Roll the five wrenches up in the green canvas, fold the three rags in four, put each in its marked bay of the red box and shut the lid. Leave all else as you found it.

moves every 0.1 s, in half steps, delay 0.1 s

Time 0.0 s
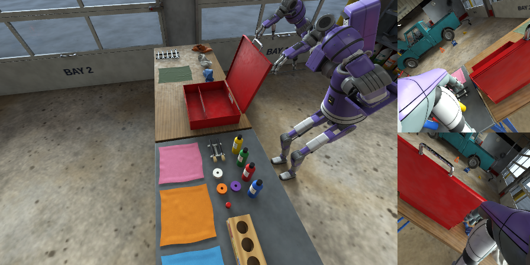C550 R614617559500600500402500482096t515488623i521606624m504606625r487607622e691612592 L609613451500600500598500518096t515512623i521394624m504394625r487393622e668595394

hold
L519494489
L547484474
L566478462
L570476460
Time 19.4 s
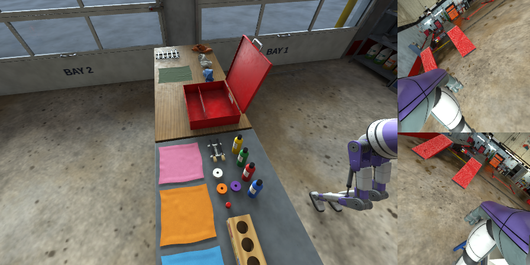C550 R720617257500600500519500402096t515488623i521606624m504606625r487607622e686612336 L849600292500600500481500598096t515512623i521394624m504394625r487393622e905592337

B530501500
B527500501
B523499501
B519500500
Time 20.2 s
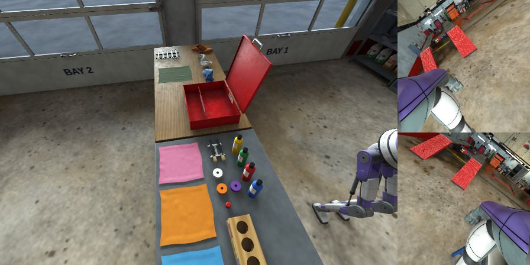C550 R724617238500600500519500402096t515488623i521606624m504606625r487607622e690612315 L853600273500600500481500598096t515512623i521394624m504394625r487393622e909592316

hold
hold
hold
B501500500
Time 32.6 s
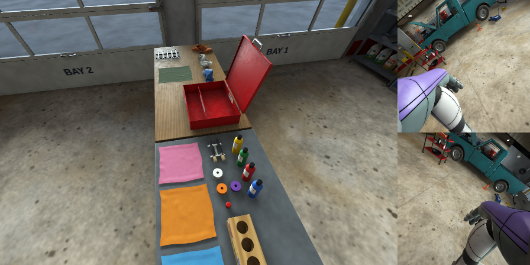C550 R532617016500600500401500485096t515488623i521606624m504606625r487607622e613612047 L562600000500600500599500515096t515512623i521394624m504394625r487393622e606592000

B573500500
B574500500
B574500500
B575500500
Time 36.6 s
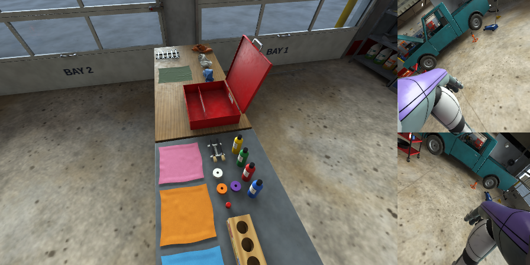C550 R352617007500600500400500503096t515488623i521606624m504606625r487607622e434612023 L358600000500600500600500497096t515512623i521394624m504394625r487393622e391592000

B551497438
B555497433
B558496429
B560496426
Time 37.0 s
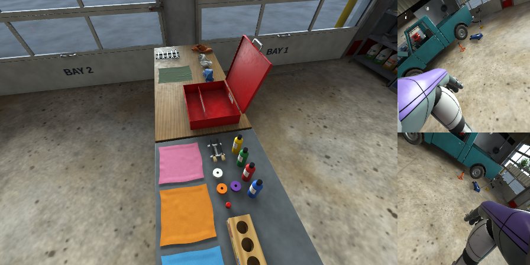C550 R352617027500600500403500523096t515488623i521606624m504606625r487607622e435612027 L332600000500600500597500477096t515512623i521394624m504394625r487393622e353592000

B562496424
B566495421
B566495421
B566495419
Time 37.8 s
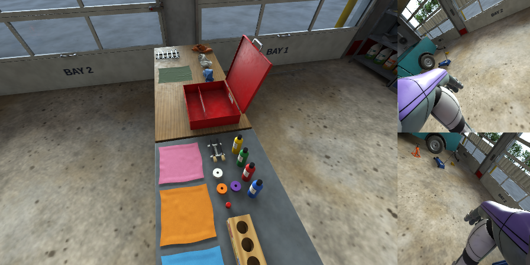C550 R366617073500600500423500564096t515488623i521606624m504606625r487607622e441612035 L289600000500600500577500436096t515512623i521394624m504394625r487393622e273592000

B568495417
B566495420
B563495424
B559496427
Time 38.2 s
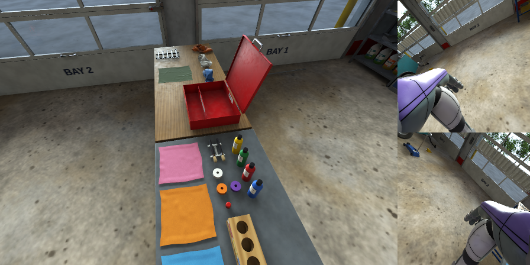C550 R384617096500600500444500583096t515488623i521606624m504606625r487607622e446612038 L280600013500600500556500417096t515512623i521394624m504394625r487393622e248592000

B558496429
B555496433
B552497437
B547498443
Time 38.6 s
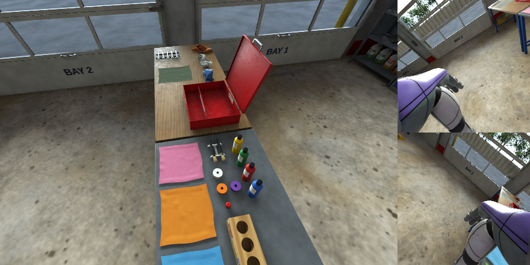C550 R403617109500600500463500593096t515488623i521606624m504606625r487607622e450612040 L283600050500600500537500407096t515512623i521394624m504394625r487393622e237592000

B544498447
B540498451
B534499458
B529499464
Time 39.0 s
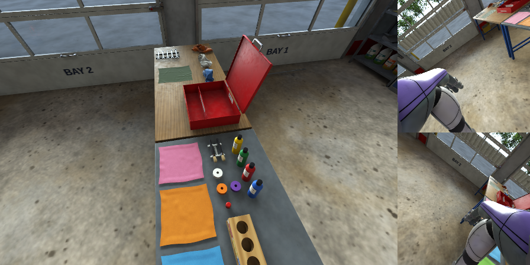C550 R416617115500600500476500597096t515488623i521606624m504606625r487607622e454612040 L289600074500600500524500403096t515512623i521394624m504394625r487393622e235592028

B524499470
B519500477
B514500483
B508500490
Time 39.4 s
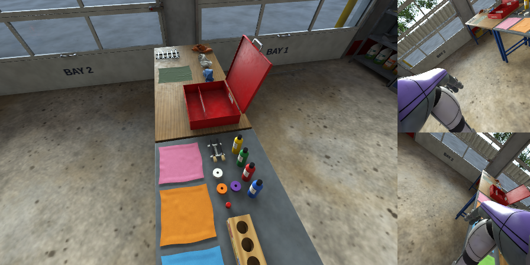C550 R426617118500600500485500599096t515488623i521606624m504606625r487607622e456612040 L295600089500600500515500401096t515512623i521394624m504394625r487393622e237592049

B503500497
B503500500
B506500500
B511500500
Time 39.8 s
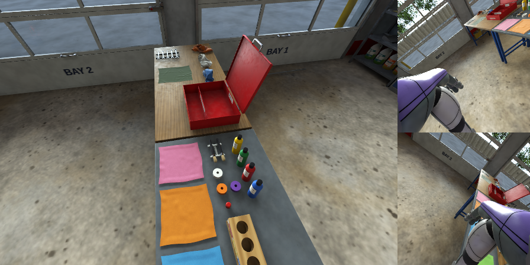C550 R427617119500600500487500599096t515488623i521606624m504606625r487607622e456612040 L296600092500600500513500401096t515512623i521394624m504394625r487393622e237592053

B515500500
B519500500
B523500500
B528500500
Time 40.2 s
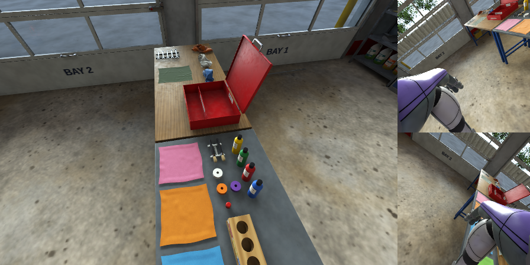C550 R426617126500600500487500599096t515488623i521606624m504606625r487607622e455612046 L295600099500600500513500401096t515512623i521394624m504394625r487393622e237592059

B532500500
B535500500
B538500500
B541500500
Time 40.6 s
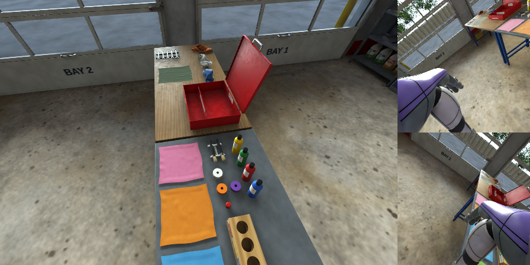C550 R424617141500600500487500599096t515488623i521606624m504606625r487607622e453612060 L293600114500600500513500401096t515512623i521394624m504394625r487393622e235592072

B545500500
B549500501
B551500501
B554500500
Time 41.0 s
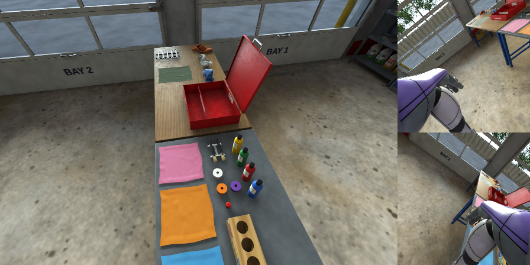C550 R421617161500600500487500599096t515488623i521606624m504606625r487607622e451612080 L291600134500600500513500401096t515512623i521394624m504394625r487393622e232592092

B556500500
B560500500
B562500500
B565500500
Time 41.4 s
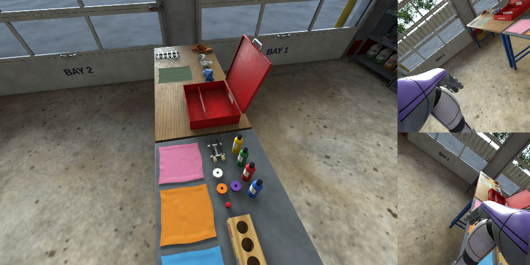C550 R419617183500600500487500599096t515488623i521606624m504606625r487607622e448612104 L288600156500600500513500401096t515512623i521394624m504394625r487393622e229592116

B566500501
B568500501
B571500500
B571500500
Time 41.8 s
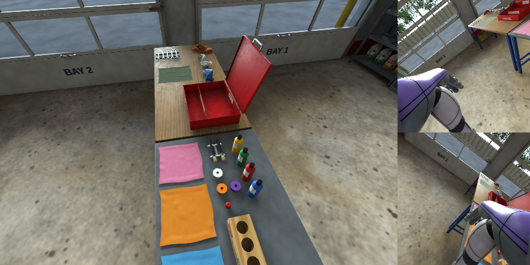C550 R414617216500600500487500599096t515488623i521606624m504606625r487607622e444612134 L283600189500600500513500401096t515512623i521394624m504394625r487393622e225592146

B572500500
B574500500
B573500500
B574500501
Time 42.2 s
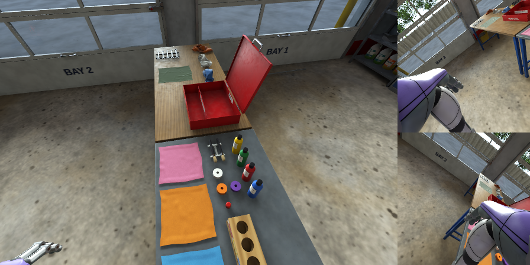C550 R410617248500600500487500599096t515488623i521606624m504606625r487607622e440612166 L279600221500600500513500401096t515512623i521394624m504394625r487393622e221592177

B575500501
B576500500
B573500500
B572500500
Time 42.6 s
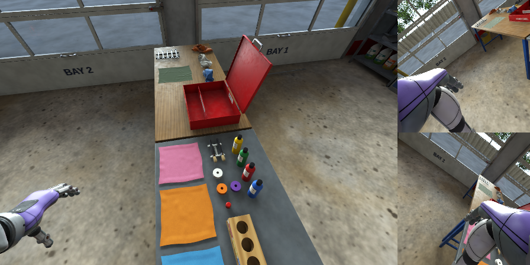C550 R405617282500600500487500599096t515488623i521606624m504606625r487607622e435612199 L275600255500600500513500401096t515512623i521394624m504394625r487393622e216592210

B572500501
B572500501
B571500500
B569500500
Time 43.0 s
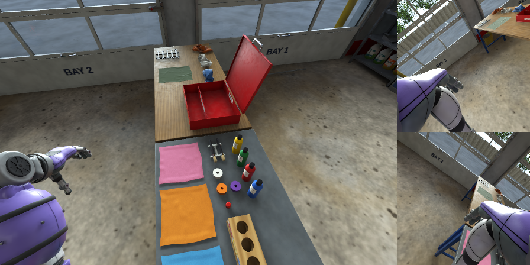C550 R401617309500600500486500599096t515488623i521606624m504606625r487607622e431612231 L271600281500600500513500401096t515512623i521394624m504394625r487393622e212592242

B569500500
B566500500
B563500500
B560500501
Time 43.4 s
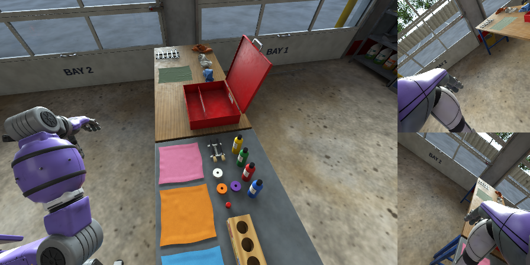C550 R397617343500600500486500599096t515488623i521606624m504606625r487607622e427612261 L266600316500600500513500401096t515512623i521394624m504394625r487393622e208592272

B559500501
B556500500
B553500500
B550500500
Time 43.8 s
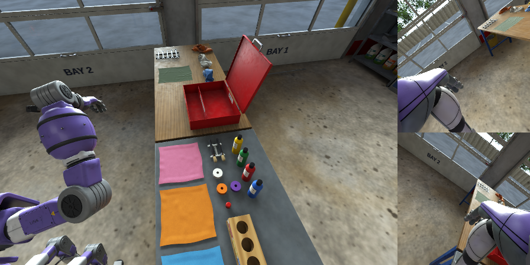C550 R393617369500600500486500599096t515488623i521606624m504606625r487607622e423612287 L263600341500600500514500401096t515512623i521394624m504394625r487393622e204592298

B547500500
B544500500
B541500500
B537500500
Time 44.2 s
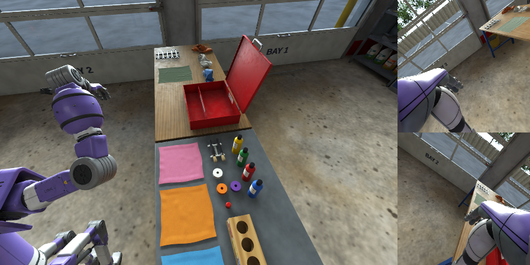C550 R390617389500600500486500599096t515488623i521606624m504606625r487607622e420612308 L260600361500600500514500401096t515512623i521394624m504394625r487393622e202592319

B533501500
B530501501
B525500501
B521499500
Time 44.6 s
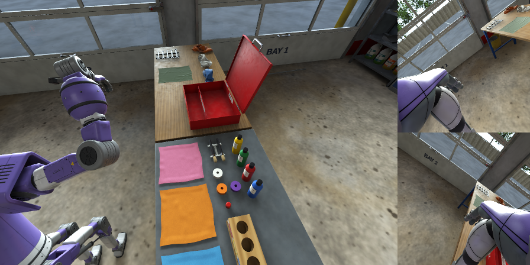C550 R388617403500600500486500599096t515488623i521606624m504606625r487607622e418612323 L257600375500600500514500401096t515512623i521394624m504394625r487393622e199592334

B517500500
B514500500
B509500500
B505500500
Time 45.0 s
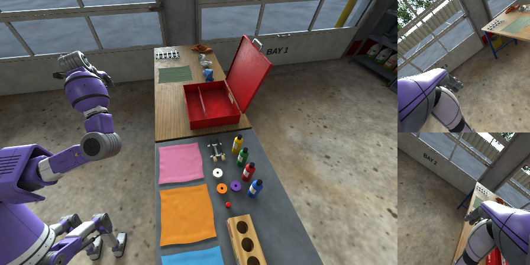C550 R387617410500600500486500599096t515488623i521606624m504606625r487607622e417612331 L257600382500600500514500401096t515512623i521394624m504394625r487393622e198592342

hold
hold
hold
hold
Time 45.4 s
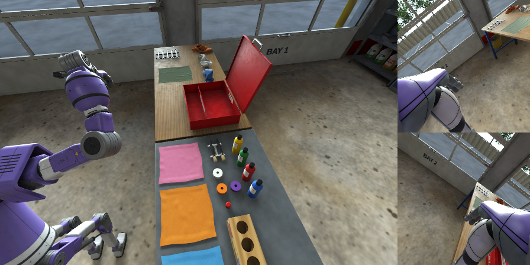C550 R387617411500600500486500599096t515488623i521606624m504606625r487607622e417612332 L257600383500600500514500401096t515512623i521394624m504394625r487393622e198592343

hold
hold
B504500500
B508500500
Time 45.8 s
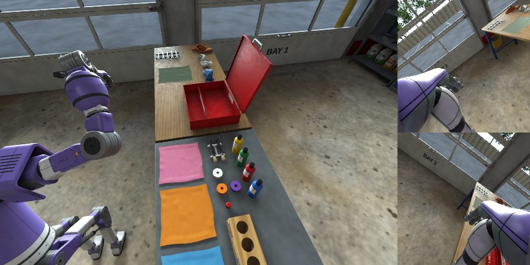C550 R387617411500600500486500599096t515488623i521606624m504606625r487607622e417612332 L257600383500600500514500401096t515512623i521394624m504394625r487393622e198592343

B513500500
B517500500
B522500500
B526500499
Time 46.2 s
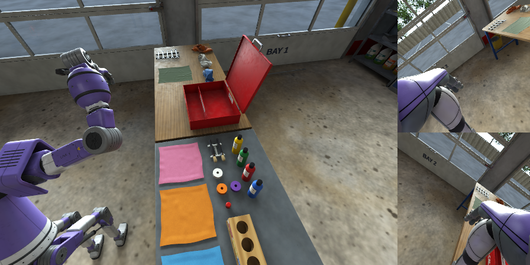C550 R386617417500600500486500599096t515488623i521606624m504606625r487607622e416612338 L256600389500600500514500401096t515512623i521394624m504394625r487393622e197592348

B531500499
B534500500
B538500500
B541500499
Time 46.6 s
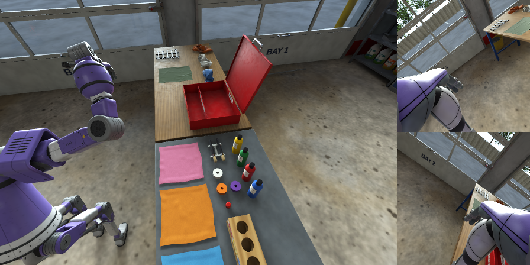C550 R384617431500600500486500599096t515488623i521606624m504606625r487607622e414612351 L254600403500600500514500401096t515512623i521394624m504394625r487393622e196592361

B545500499
B548500500
B551500500
B555500499
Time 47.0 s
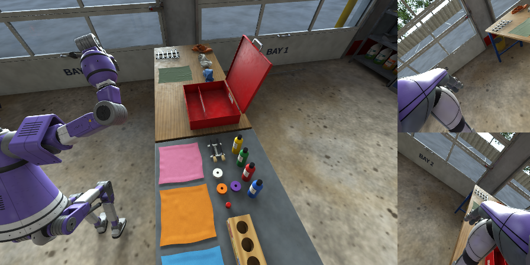C550 R382617451500600500486500599096t515488623i521606624m504606625r487607622e412612370 L251600423500600500514500401096t515512623i521394624m504394625r487393622e193592381

B558500499
B561500499
B564500500
B567500500
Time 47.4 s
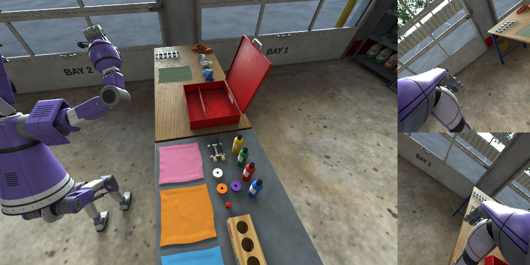C550 R379617477500600500487500599096t515488623i521606624m504606625r487607622e408612395 L248600449500600500513500401096t515512623i521394624m504394625r487393622e190592406

B567500499
B569500499
B571500499
B573500499
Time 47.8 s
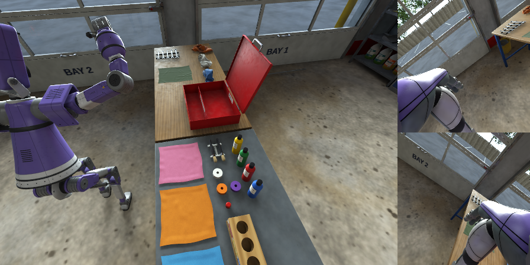C550 R375617503500600500487500599096t515488623i521606624m504606625r487607622e404612424 L245600476500600500513500401096t515512623i521394624m504394625r487393622e186592436

B574500499
B574500499
B574500499
B574500499
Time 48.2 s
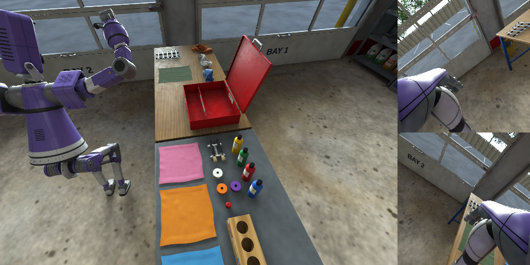C550 R371617539500600500487500599096t515488623i521606624m504606625r487607622e400612456 L240600512500600500513500401096t515512623i521394624m504394625r487393622e182592469

B573500499
B575500499
B573500500
B573500500
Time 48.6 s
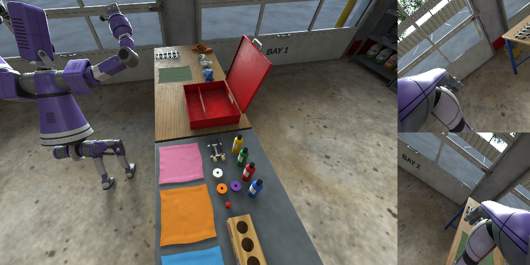C550 R367617571500600500488500599096t515488623i521606624m504606625r487607622e396612488 L236600545500600500512500401096t515512623i521394624m504394625r487393622e178592502

B571500499
B570500499
B568500499
B565499499
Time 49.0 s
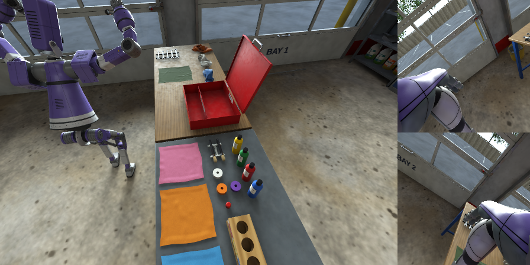C550 R363617602500600500488500599096t515488623i521606624m504606625r487607622e392612520 L232600576500600500512500401096t515512623i521394624m504394625r487393622e174592533

B562499499
B559500500
B557501500
B555500499
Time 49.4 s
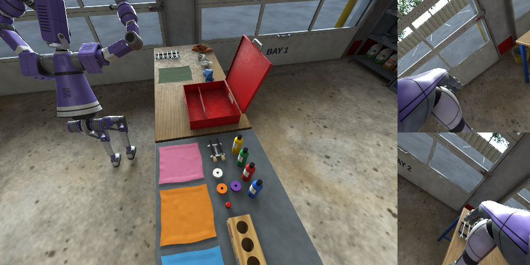C550 R361617629500600500488500599096t515488623i521606624m504606625r487607622e389612547 L230600603500600500512500401096t515512623i521394624m504394625r487393622e171592562

B552500499
B549500499
B545500500
B541500500
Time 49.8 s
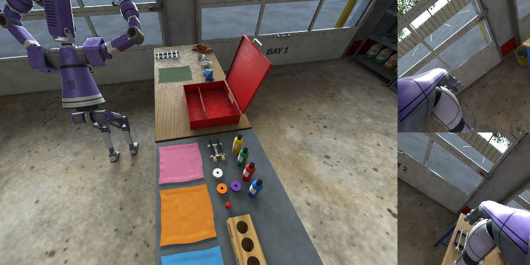C550 R358617652500600500488500599096t515488623i521606624m504606625r487607622e386612570 L227600627500600500512500401096t515512623i521394624m504394625r487393622e168592585

B537500499
B534500499
B529500500
B525500500
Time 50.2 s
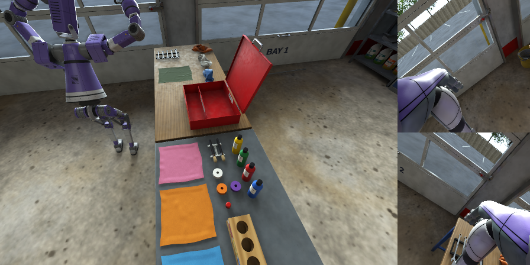C550 R356617668500600500488500599096t515488623i521606624m504606625r487607622e385612587 L225600642500600500512500401096t515512623i521394624m504394625r487393622e166592602

B521500500
B516500500
B512500500
B508500500
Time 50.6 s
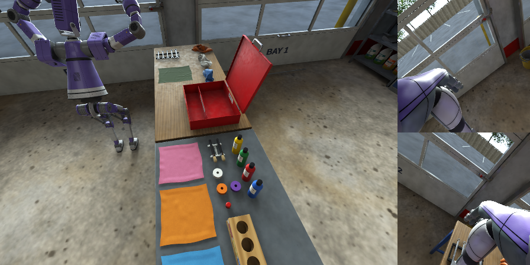C550 R355617675500600500488500599096t515488623i521606624m504606625r487607622e383612596 L224600650500600500512500401096t515512623i521394624m504394625r487393622e165592611

hold
B502500497
B503500491
B506500484
